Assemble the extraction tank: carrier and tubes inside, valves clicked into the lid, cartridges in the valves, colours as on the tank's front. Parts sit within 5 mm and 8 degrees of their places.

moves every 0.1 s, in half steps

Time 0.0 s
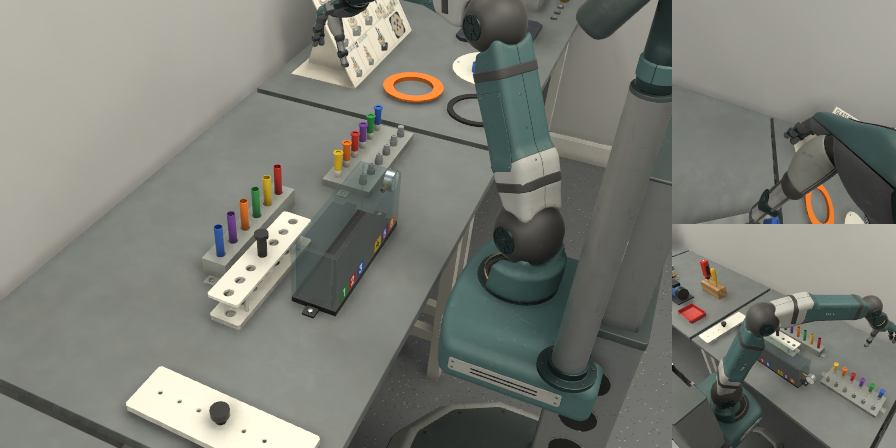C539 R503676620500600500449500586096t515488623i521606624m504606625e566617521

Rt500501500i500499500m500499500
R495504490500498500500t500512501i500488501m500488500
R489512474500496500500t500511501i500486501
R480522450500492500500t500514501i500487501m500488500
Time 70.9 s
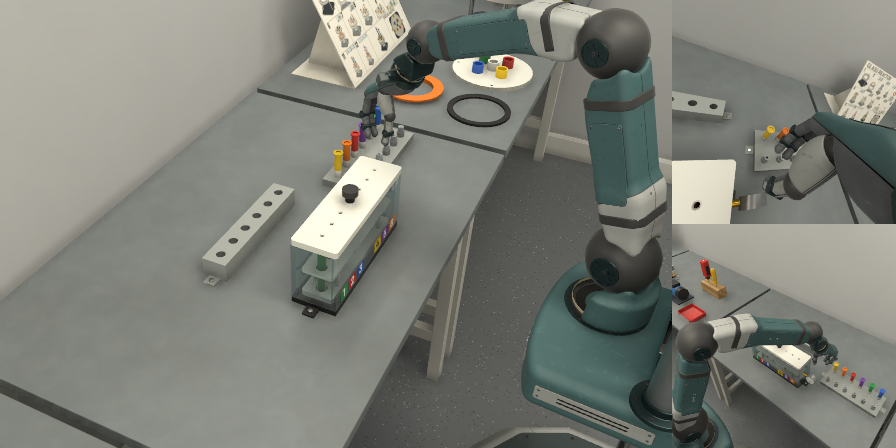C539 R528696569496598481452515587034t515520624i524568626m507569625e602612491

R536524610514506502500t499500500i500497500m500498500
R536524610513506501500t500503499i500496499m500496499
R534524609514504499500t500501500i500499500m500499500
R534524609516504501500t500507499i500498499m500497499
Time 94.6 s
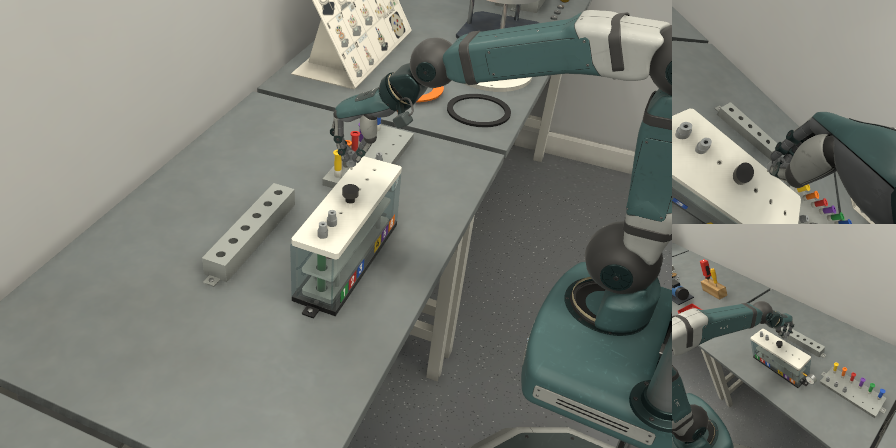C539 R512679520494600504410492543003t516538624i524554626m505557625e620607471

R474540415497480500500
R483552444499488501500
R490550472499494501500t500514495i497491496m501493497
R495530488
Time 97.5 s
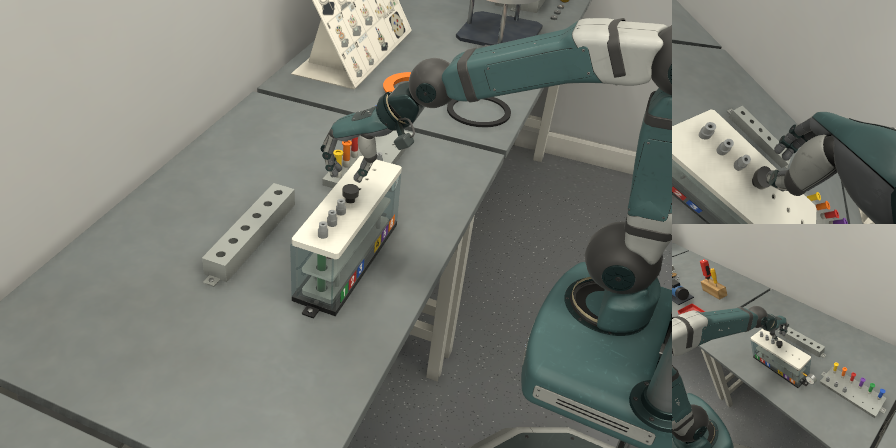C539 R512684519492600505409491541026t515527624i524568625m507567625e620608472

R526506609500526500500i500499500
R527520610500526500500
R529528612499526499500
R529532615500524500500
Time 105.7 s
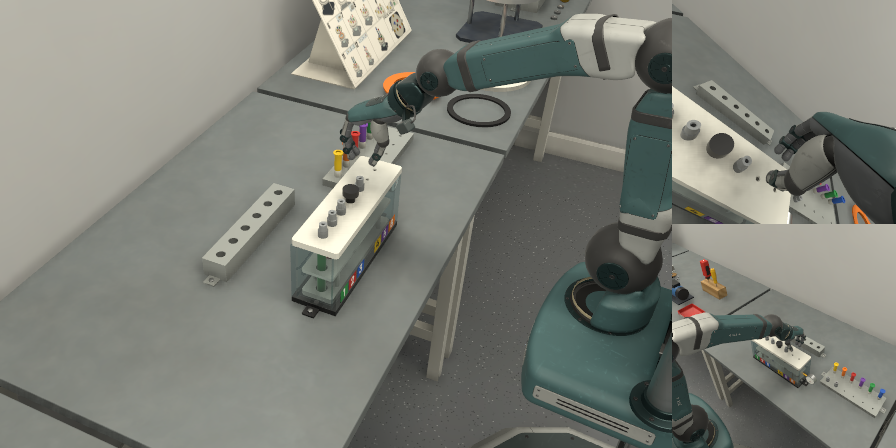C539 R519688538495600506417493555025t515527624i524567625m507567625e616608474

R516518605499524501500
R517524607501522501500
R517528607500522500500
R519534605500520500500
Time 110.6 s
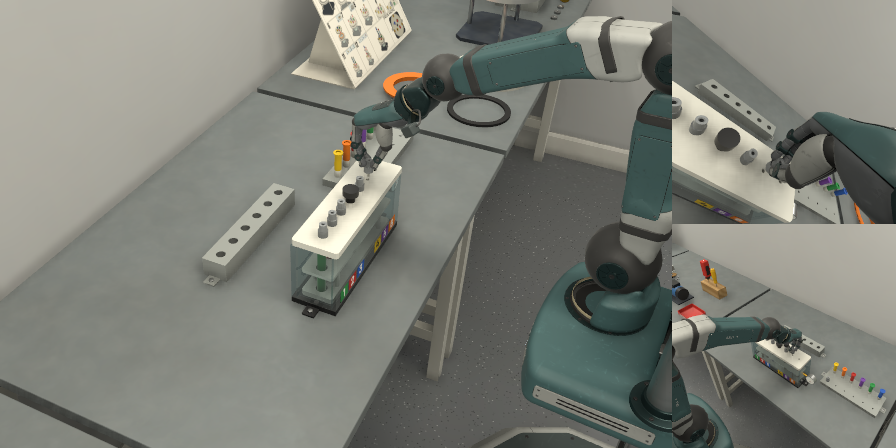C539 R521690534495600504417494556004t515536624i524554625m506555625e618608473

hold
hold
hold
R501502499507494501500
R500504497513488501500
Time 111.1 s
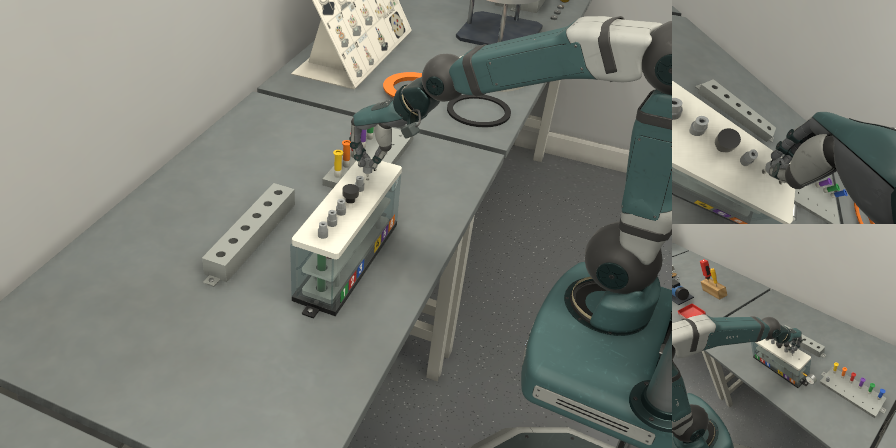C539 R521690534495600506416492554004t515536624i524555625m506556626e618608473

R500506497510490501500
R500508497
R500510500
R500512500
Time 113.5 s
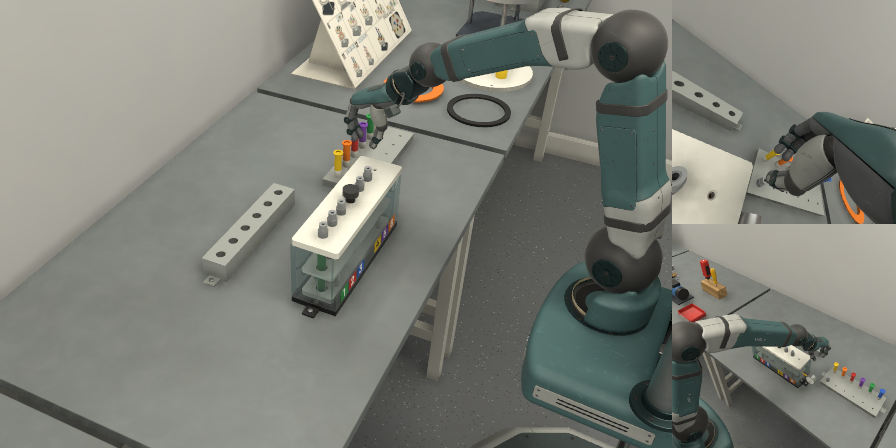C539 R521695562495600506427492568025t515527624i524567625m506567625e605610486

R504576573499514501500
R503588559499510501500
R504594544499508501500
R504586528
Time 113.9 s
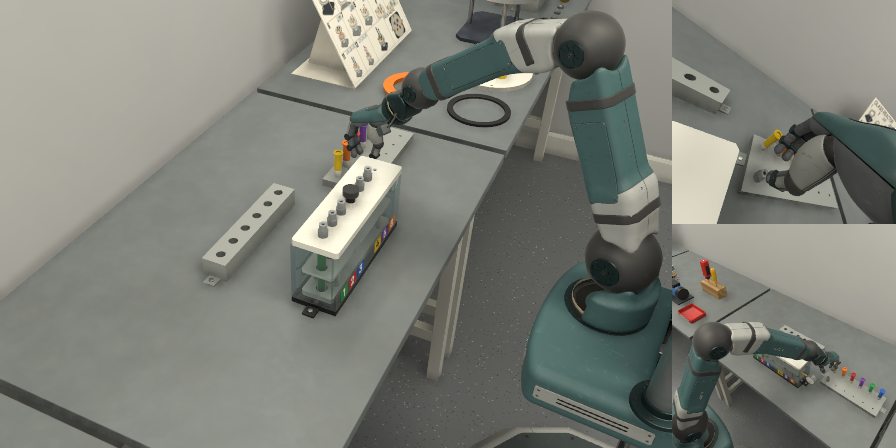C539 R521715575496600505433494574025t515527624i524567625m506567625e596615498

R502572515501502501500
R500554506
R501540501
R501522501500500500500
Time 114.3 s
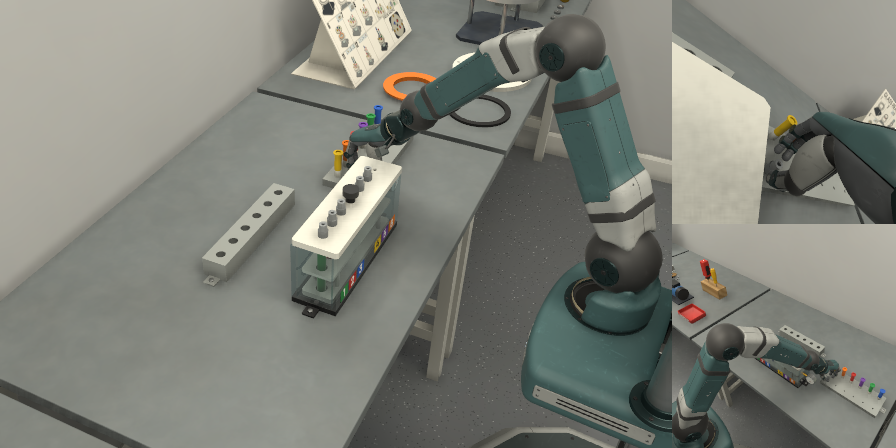C539 R521726576495600505433493574025t515527624i524567625m506567625e592619503

hold
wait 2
Rt500505500i500496500m500495500
hold
Rt500505500m500495500
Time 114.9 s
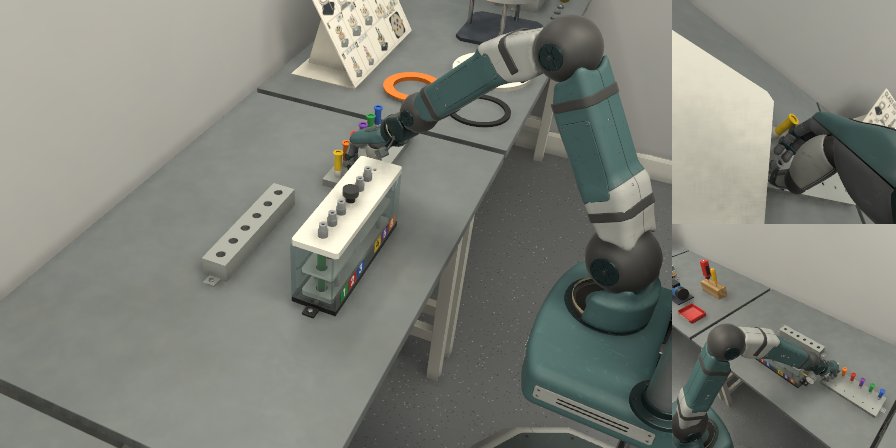C539 R521726577495600505434493574019t515530624i524564625m506564625e591620504

Rt500504500i500496500m500495500
Rt500503500i500496500m500495500
Rt500504500i500496500m500495500
Rt500504500i500496500m500495500
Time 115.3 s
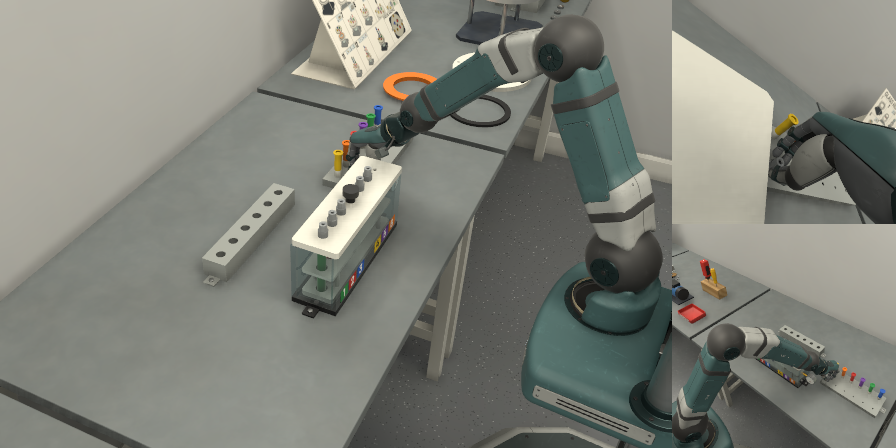C539 R521726577495600505434493574010t515534624i524560625m506558625e591620504

Rt500504500i500496500m500495500
Rt500499500i500496500m500500499
Ri500495500m500500499
Ri499497500
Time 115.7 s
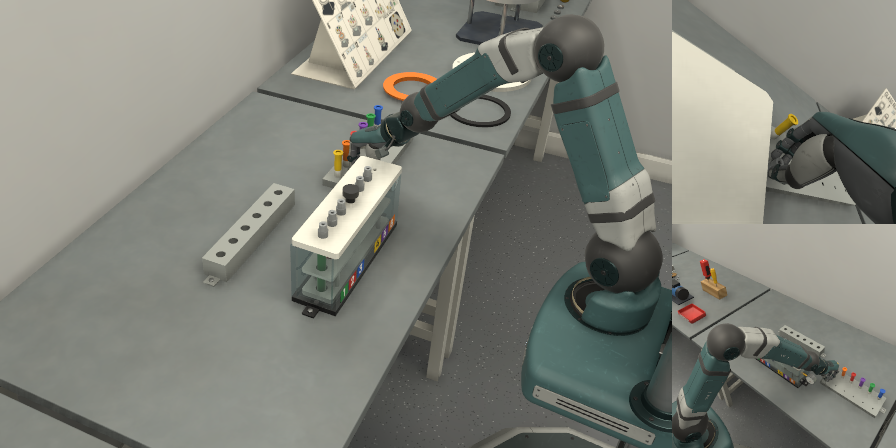C539 R521726577495600505434493574008t515534625i525556625m506557625e591620504

Rt500509498i499499499m500495499
Rt501514496i499498498m500493497
Rm500494498
R500486500i499496498m499494497
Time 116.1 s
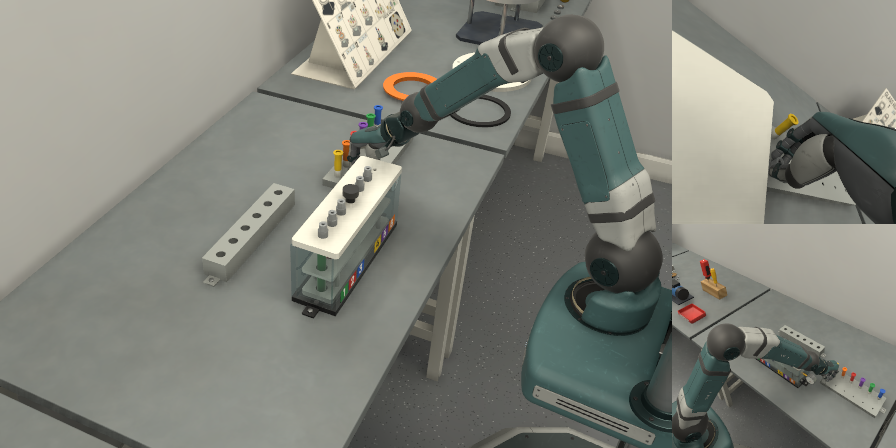C539 R521726577495600505434493574005t515536624i524556625m507556625e591620504

R500462497
R500436494t501512496i498495498m499493497
R501414490
R503404481500498500500
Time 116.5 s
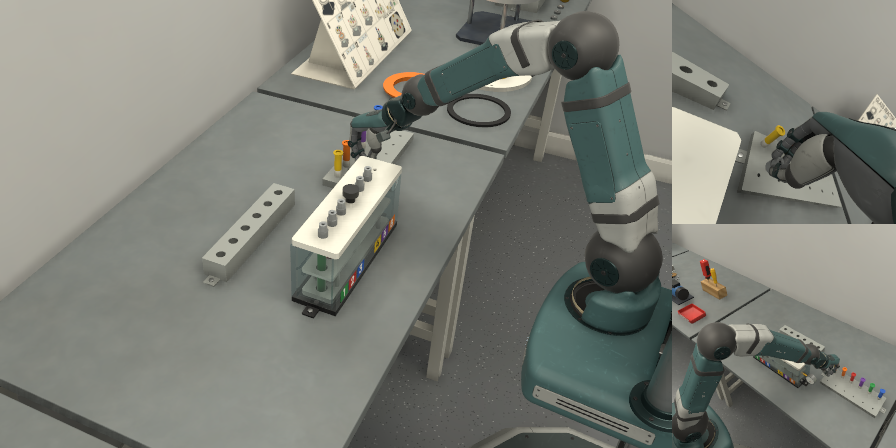C539 R521714575495600505433493574004t516536624i523556625m506555625e596616499

R503402470500496500500
R503406457499494499500t501513496
R505416443499492499500i499494499m500493497
R509428427500490500500t501515495i499494498m500492496
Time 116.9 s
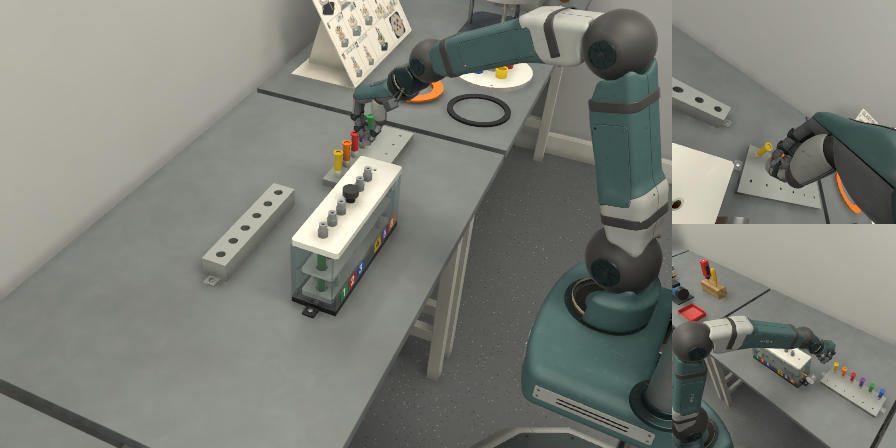C539 R522694567495600505430493572004t516537624i523556625m506555625e605610487

R508444413500488500500i499493498
R508464408499486499500t500515495i499493497
R506484409499486499500
R504506426499488499500
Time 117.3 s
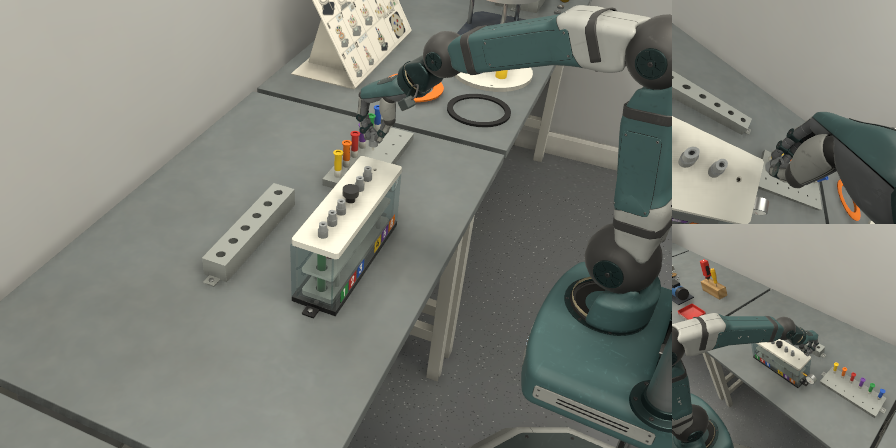C539 R524685549495600505424493564004t516536624i524555625m507555625e615608476

R503524455
R499528480499496499500
hold
R498504496500500500500
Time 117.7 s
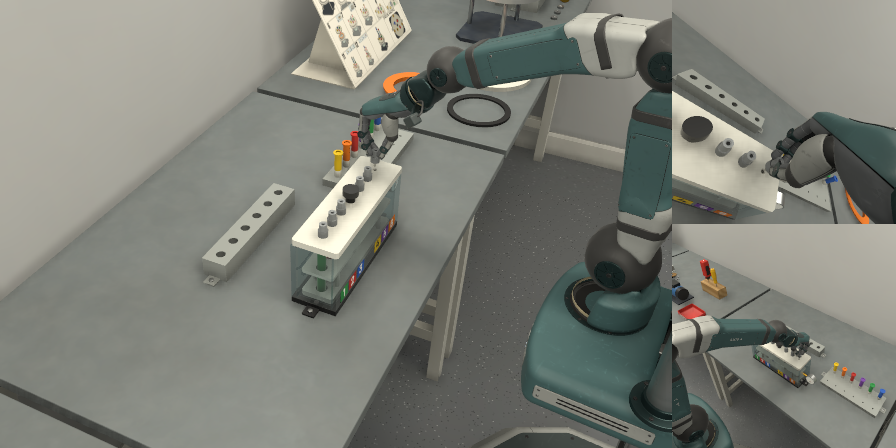C539 R525690543495600504421494562004t516536624i524555625m507555625e617608474

hold
hold
R500504500504494498500
R501510499508490497500
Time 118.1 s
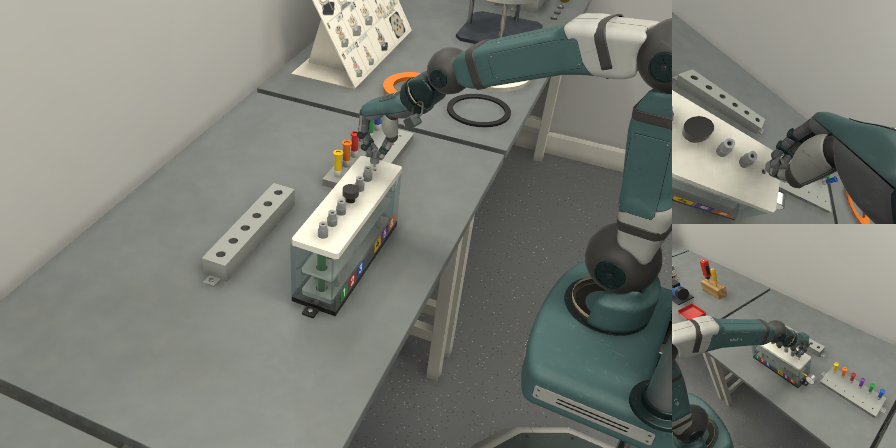C539 R525690542495600505421493561004t516536624i524555625m507555625e617608474

R501512499
R500514497
R500518500
R500526500500500500500
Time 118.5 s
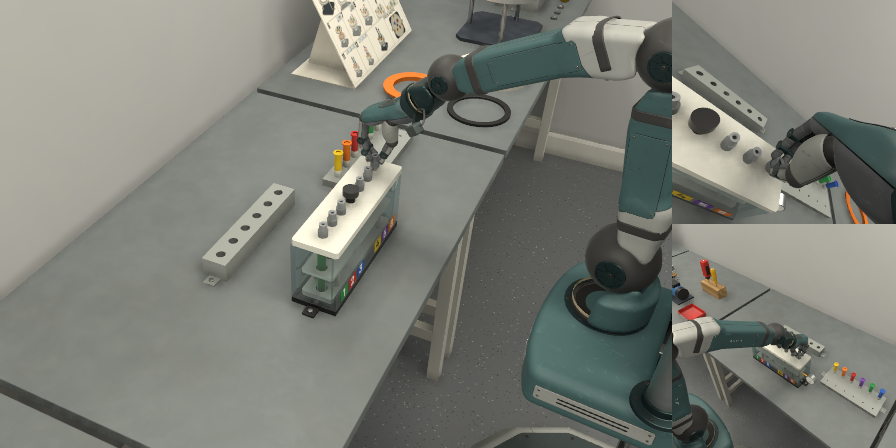C539 R525692542496600508419492558004t516536624i524555625m507555625e617608474

R501532499
R501534499
R501532499
hold
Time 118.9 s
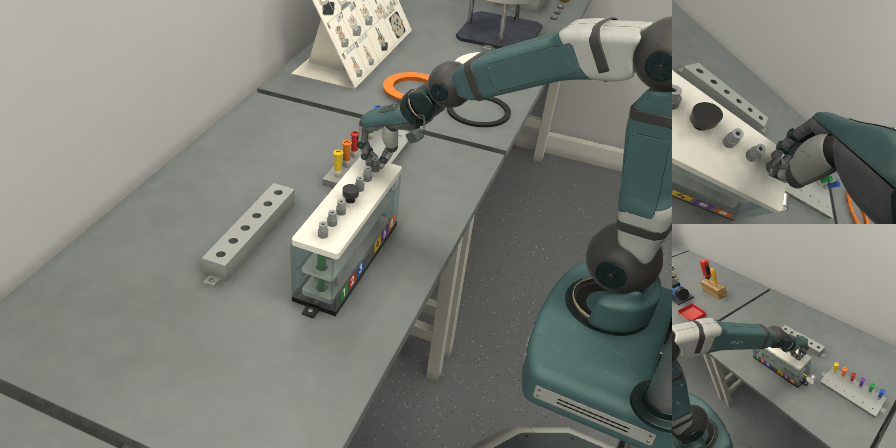C539 R525695542495599509419491558004t515536624i524555624m507555624e616608475

hold
R501510499t501508497i499497499m499496499
R501496499t500501500i500500501m500499500
R500494500t500497500i500502500m500502500
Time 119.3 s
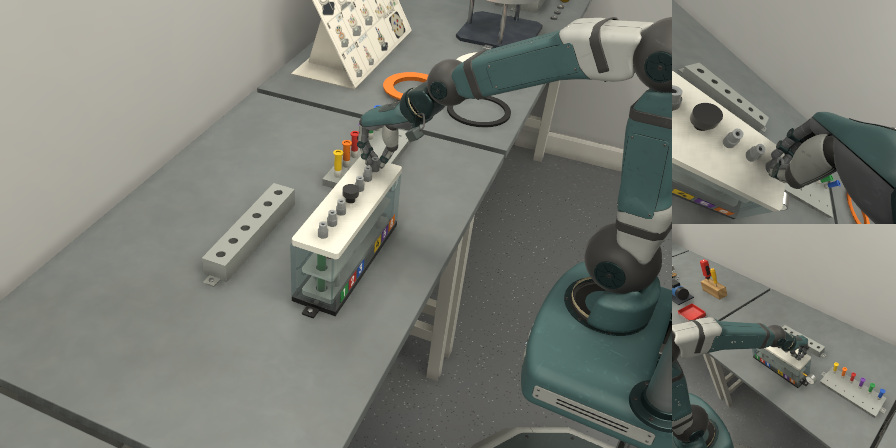C539 R525694542496600508419492558006t516535625i524556625m507556625e616608475

R500492500t500496500i500504499m501504499
R500478508500502500500t500490499i500510499m500510499
R500462521500504500500t500490500i500512500m500513500
R501462552500510500500t500493500i500509501m499509501
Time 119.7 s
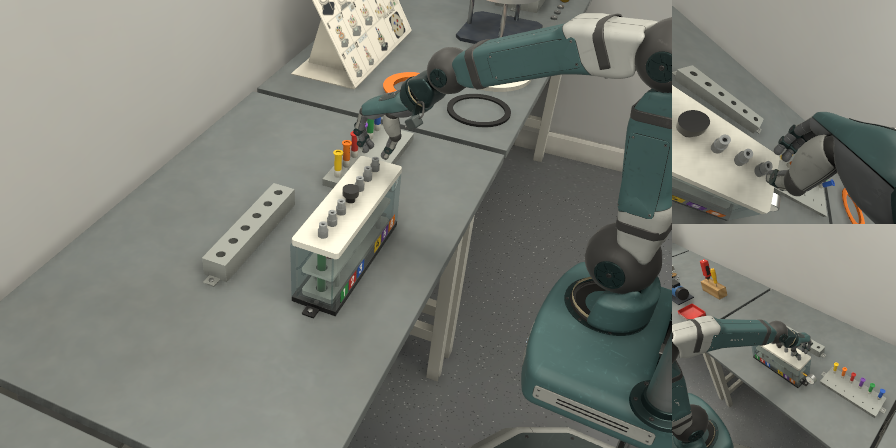C539 R525689545496600508420492560026t515526624i524567625m507567624e617608474

R502474582500516500500i500504501
R500492602497518500500
R503504607497520500500
R503510610499518501500
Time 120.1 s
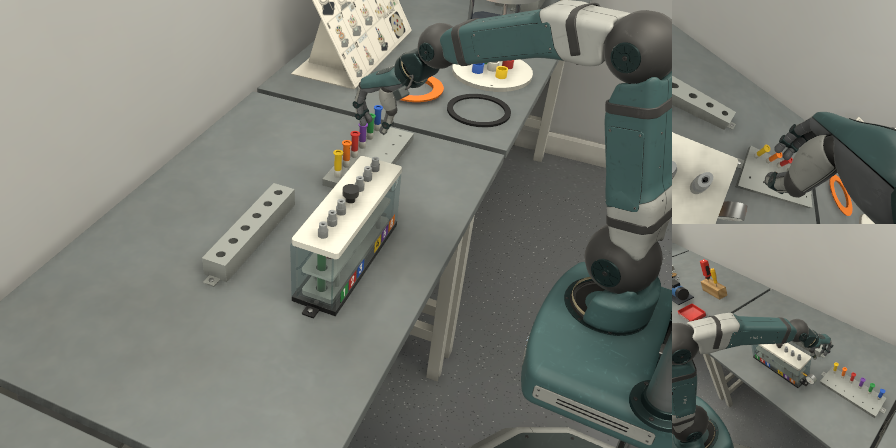C539 R525687566497600506429494570030t515524624i524569625m506569625e609609483

R506512610500518500500
R506514610500516500500
R506512610500516500500
R505512612500516503500
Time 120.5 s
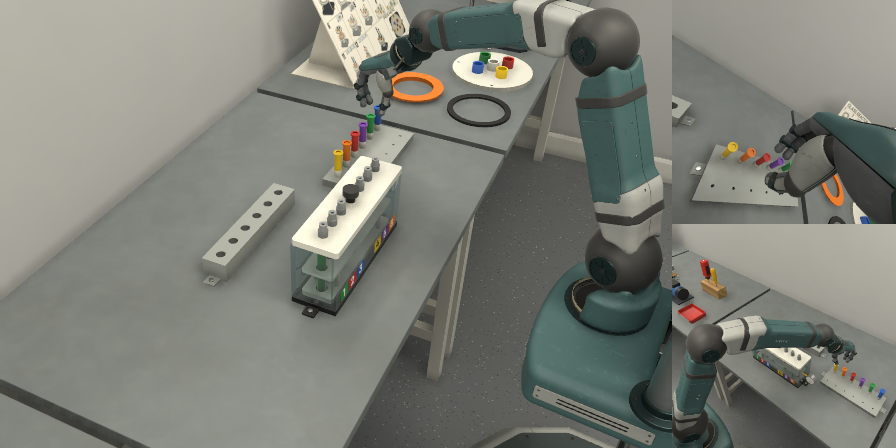C539 R526690589498600505438495578030t515524624i524569625m506569625e600614497

R503514610500514503500
R505518609500514500500
R504524606500512500500
R504542598501510501500
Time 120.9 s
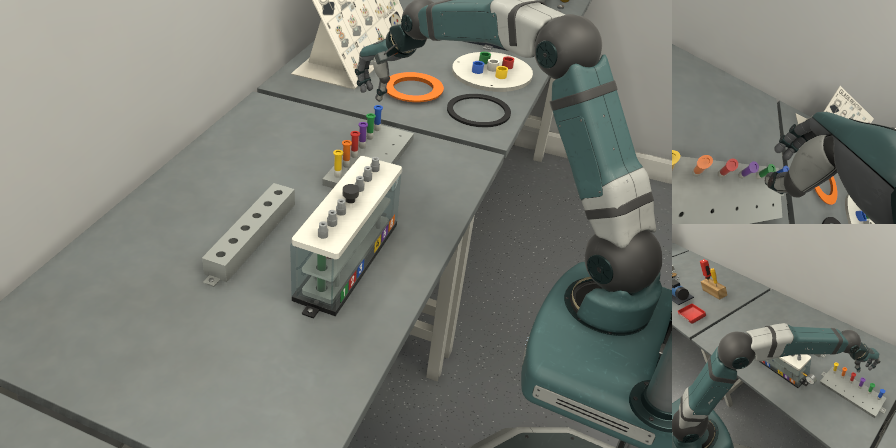C539 R526693608498600504444495583030t515524624i524569625m506569625e594623512

R503562583501510501500
R503582559
R502590537501504501500
R501584517
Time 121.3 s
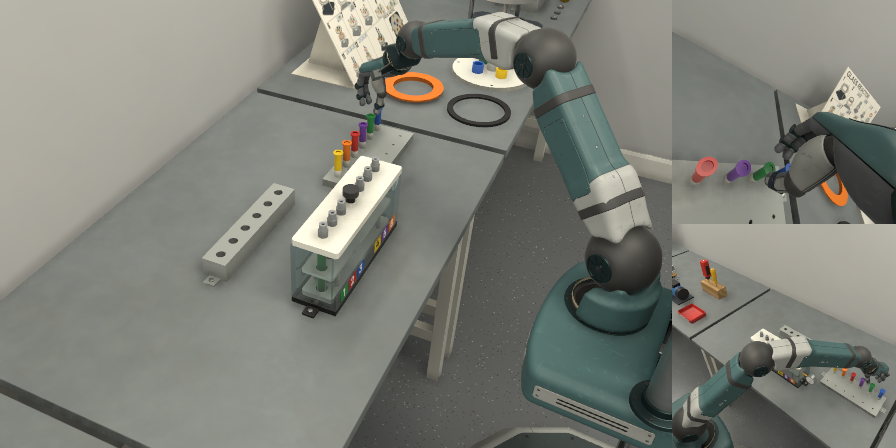C539 R526709622498600504449495586030t515524624i524569625m506569625e589633524

R502572507
R501552501
R500532500
R500514500
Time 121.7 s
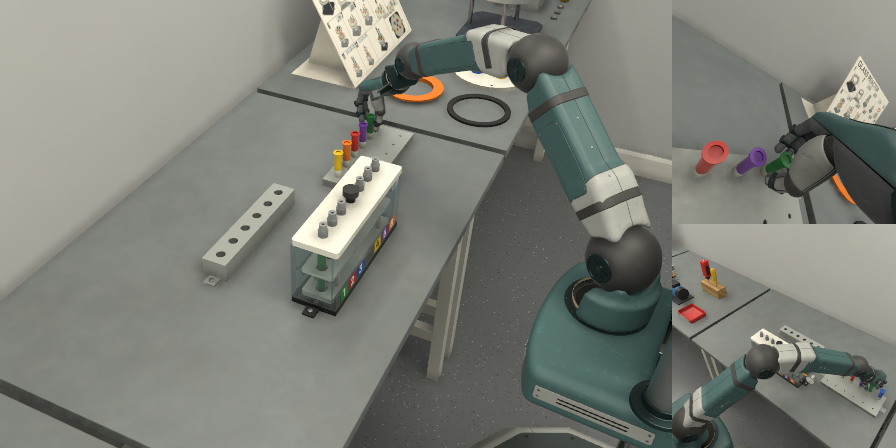C539 R526721623497600505449495586030t515524624i524569625m506569625e588637527

hold
hold
Rt500505500i500495500m500496500
hold
Ri500494500m500496500
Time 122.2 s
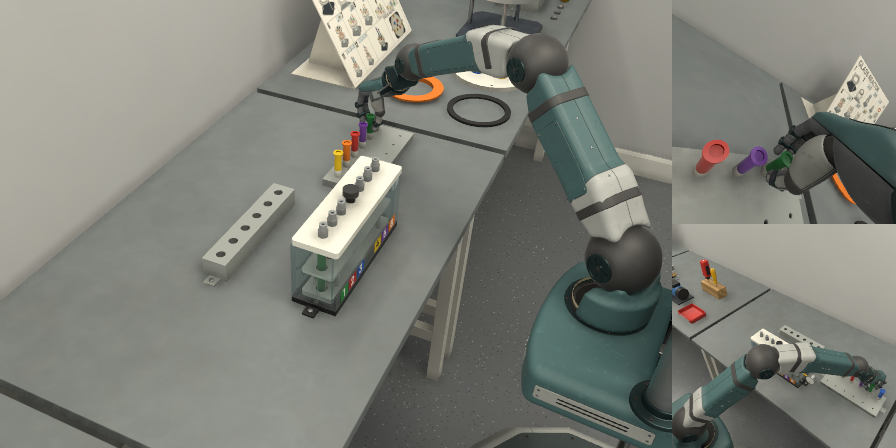C539 R526721623497600505449495586022t516528624i524565626m506566625e587637527

Rt500504500i500494500m500496500
Rt500504500i500494500m500496500
Ri500494500m500496500
Rt499504500i500494500m500496500
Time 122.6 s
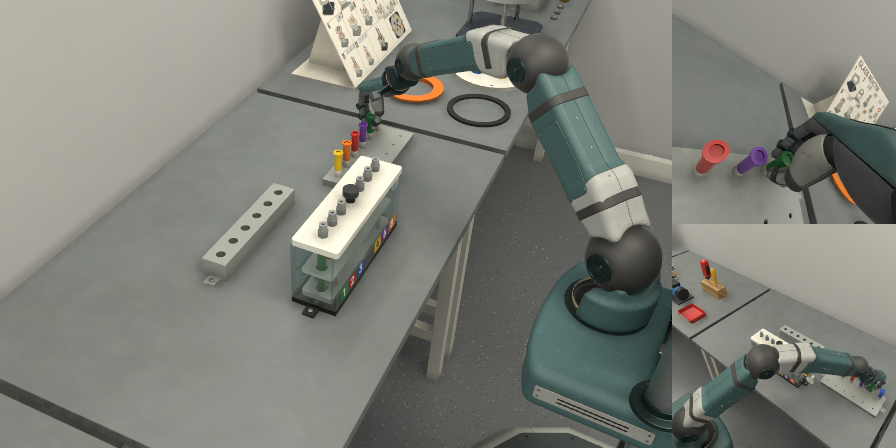C539 R526721623497600505449495586012t516532624i524558626m506561625e587637527

Rt499504500i500494499m500496500
Rt500504500i499493499m500496500
Rt500503499i499497499m500499500
Rt501511496i498495498m500496498
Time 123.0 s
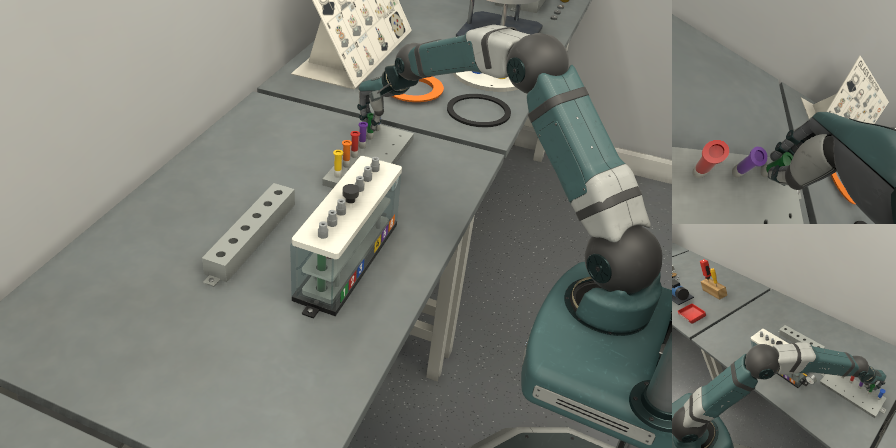C539 R526721623497600505449495586009t515533625i524554626m506559625e587637527

Rt502519493i498493497m500493496
R500498500t503521492i498491496m500491495
R501478499i498490496
R500454497t502519493
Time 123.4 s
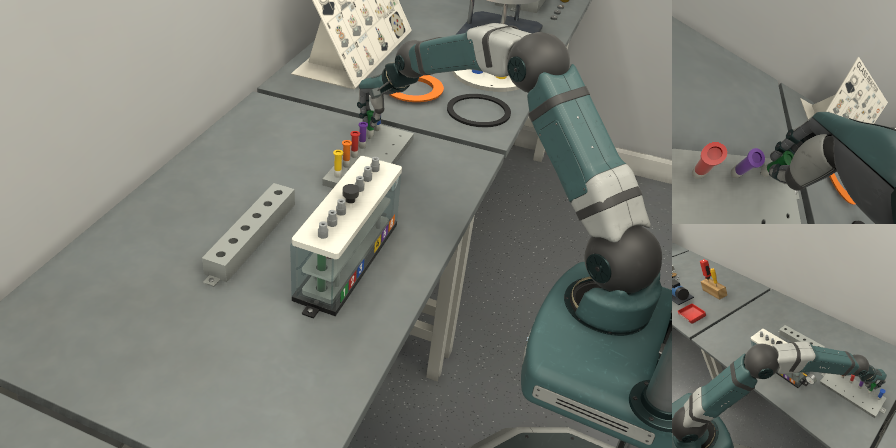C539 R526718622497600505449495586005t515536624i525553625m507559625e588636526

R498426490m499490496
R495410479500498500500i497492497
R493406459500496500500
R488414441499494499500
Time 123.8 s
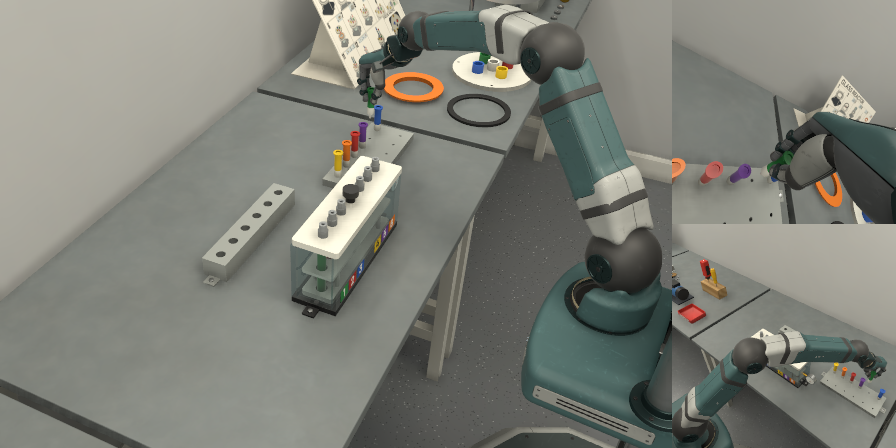C539 R525700616497600505447494585005t515536624i524553625m506559625e590629520

R484430424499490499500
R482446412500488500500
R479462401500488500500
R479472395499486499500
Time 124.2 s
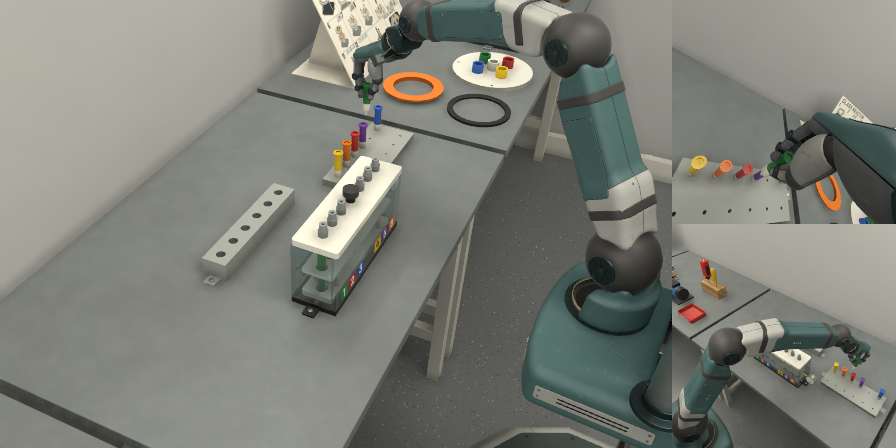C539 R522689597497600505440494580005t515536624i524553625m506559625e595619507

R477480394499486499500
R477480394499484499500
R477480394499484499500
R477480394500484500500
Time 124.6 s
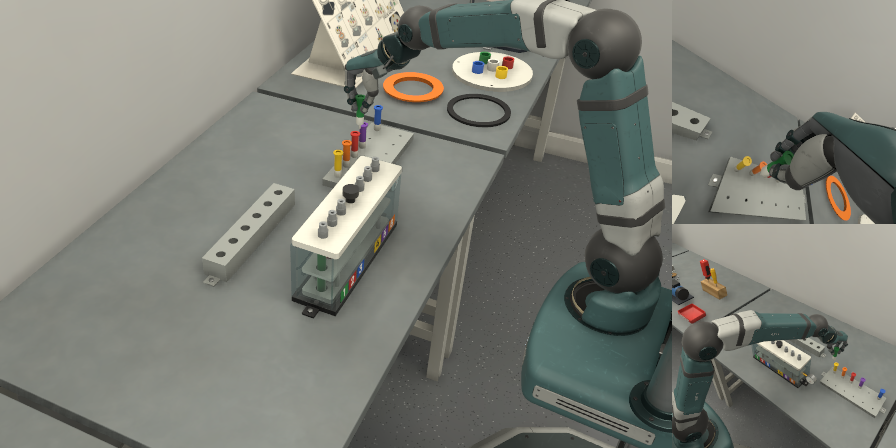C539 R518685575497600504431495572005t515536624i524553625m506559625e600613494

R476482392499482501500
R477480391499482499500m499489495
R476480392499480499500
R476480392500480500500
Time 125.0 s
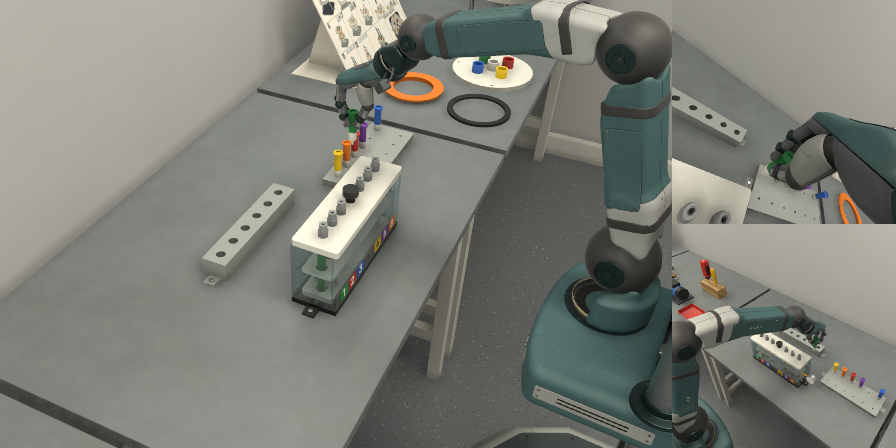C539 R514681556496600504423494564005t515536624i524553625m506559625e606609483

R474480391499480501500
R475480389497480500500
R477482391499478499500
R475480389499476499500
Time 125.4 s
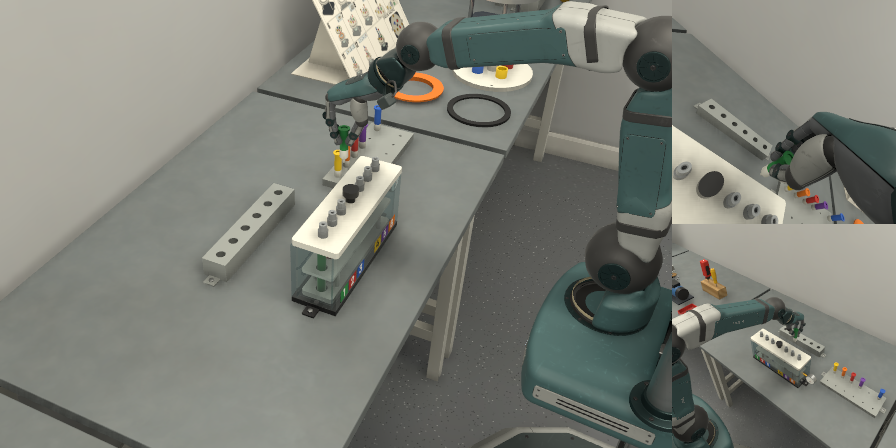C539 R510677534495600503414494551005t515536624i524553625m506559625e613608476

R474480391500476500500
R475480389499476501500
R477482388497476500500
R475486389499476499500
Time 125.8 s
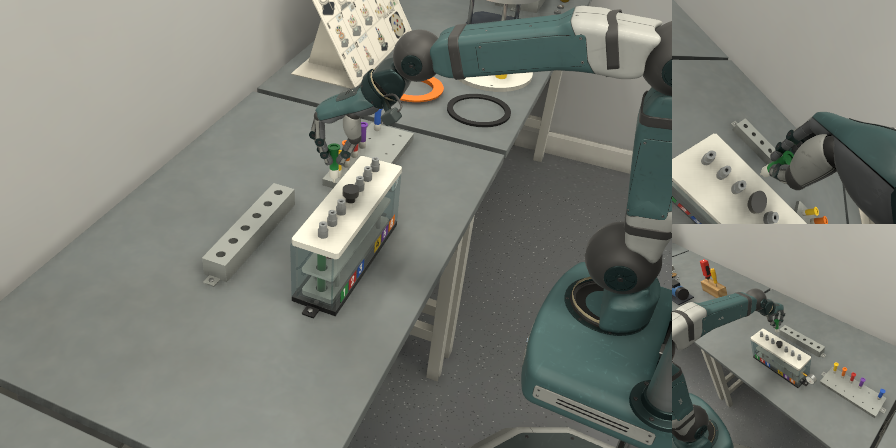C539 R505673512495600502407494535005t515536624i524553625m506559625e618608472

R476498395499476499500
R478514405500478500500
R485528433499486501500
R492534464499492501500
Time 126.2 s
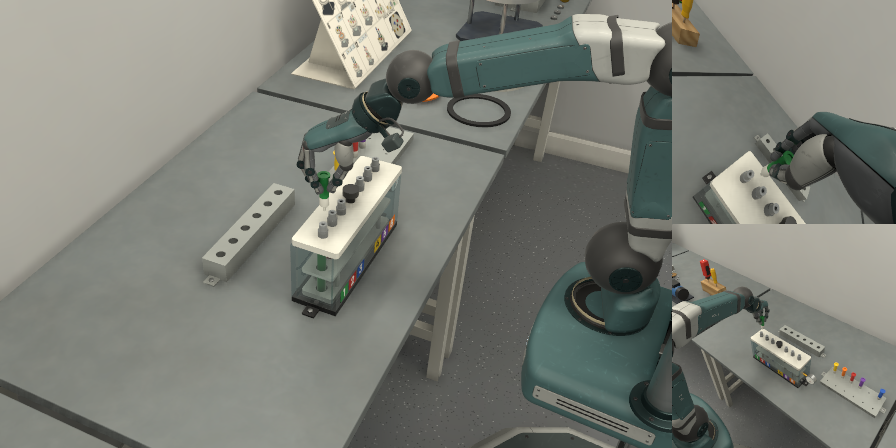C539 R501675494495600502402494521005t515536624i524553625m506559625e618608472

R496524483
hold
R500502497499500499500
hold
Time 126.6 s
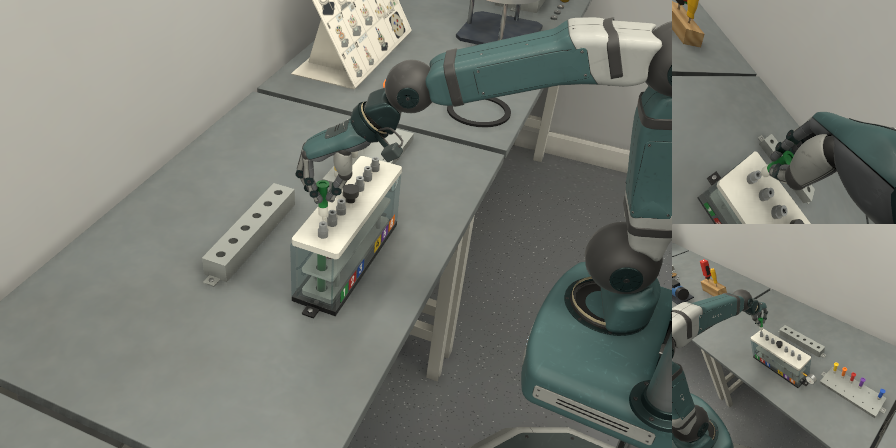C539 R501679492495600501402495520005t515536624i524553625m506559625e617608472

hold
R500502497503496503500
R503504494505494507500
R504506496
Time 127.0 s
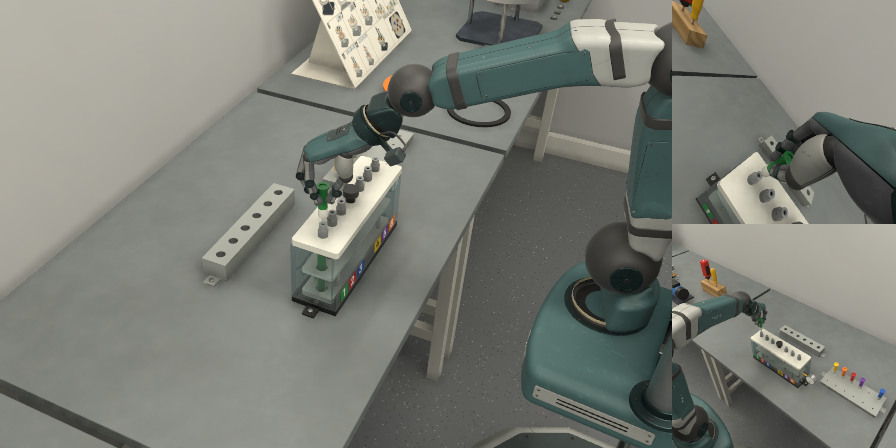C539 R501679491492600503402492517005t515536624i524553625m506559625e618608472

R501506499
R499510501
R500512500
R500512500
